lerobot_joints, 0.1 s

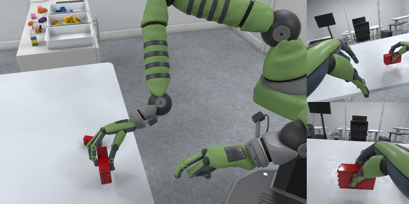R joints 74 52 38 119 -4 -58 -13, 588 -571 77, 61 1 -79, 47 -81 36, 34, tips 15 18 147, 23 66 144, 6 67 144. L joints -36 60 -5 99 -33 -30 31, 591 -281 195, 4 -54 -84, -73 56 -39, 49, tips 15 5 144, 15 -86 144, 6 -33 81. Torso joints 515. Camera 1077 -101 759, -70 -43 -57, -52 86 -1
{"right_j1.pos": 74.3, "right_j2.pos": 52.3, "right_j3.pos": 37.7, "right_j4.pos": 119.4, "right_j5.pos": -4.0, "right_j6.pos": -58.4, "right_j7.pos": -12.8, "right_grip.pos": 29, "right_thumb_x.pos": 14.7, "right_thumb_y.pos": 18.0, "right_thumb_z.pos": 147.0, "right_index_x.pos": 23.3, "right_index_y.pos": 66.3, "right_index_z.pos": 143.9, "right_middle_x.pos": 6.5, "right_middle_y.pos": 67.1, "right_middle_z.pos": 143.9, "left_j1.pos": -36.3, "left_j2.pos": 60.0, "left_j3.pos": -5.4, "left_j4.pos": 99.1, "left_j5.pos": -32.6, "left_j6.pos": -30.4, "left_j7.pos": 30.9, "left_grip.pos": 42, "left_thumb_x.pos": 15.0, "left_thumb_y.pos": 4.6, "left_thumb_z.pos": 144.4, "left_index_x.pos": 15.1, "left_index_y.pos": -85.7, "left_index_z.pos": 144.0, "left_middle_x.pos": 6.3, "left_middle_y.pos": -33.3, "left_middle_z.pos": 80.6, "t1.pos": 514.8}

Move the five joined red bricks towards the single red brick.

{"right_j1.pos": 75.5, "right_j2.pos": 52.0, "right_j3.pos": 37.7, "right_j4.pos": 111.8, "right_j5.pos": -2.5, "right_j6.pos": -52.9, "right_j7.pos": -11.9, "right_grip.pos": 16, "right_thumb_x.pos": 15.6, "right_thumb_y.pos": 31.8, "right_thumb_z.pos": 147.9, "right_index_x.pos": 22.1, "right_index_y.pos": 55.8, "right_index_z.pos": 140.9, "right_middle_x.pos": 6.2, "right_middle_y.pos": 60.8, "right_middle_z.pos": 141.9, "left_j1.pos": -36.3, "left_j2.pos": 60.0, "left_j3.pos": -5.5, "left_j4.pos": 99.0, "left_j5.pos": -32.6, "left_j6.pos": -30.4, "left_j7.pos": 30.9, "left_grip.pos": 41, "left_thumb_x.pos": 15.0, "left_thumb_y.pos": 4.7, "left_thumb_z.pos": 144.3, "left_index_x.pos": 15.1, "left_index_y.pos": -85.9, "left_index_z.pos": 144.0, "left_middle_x.pos": 6.5, "left_middle_y.pos": -32.9, "left_middle_z.pos": 80.1, "t1.pos": 515.0}
